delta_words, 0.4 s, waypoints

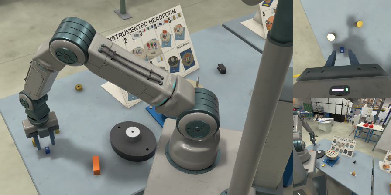R -353 1032 911, 0 100 0, 91 0 42, 40. Base. Camera 1079, 0 66 75, 100 -1 0

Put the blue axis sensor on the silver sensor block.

R right 1 down 20 near 1 ccw 1 B500500500
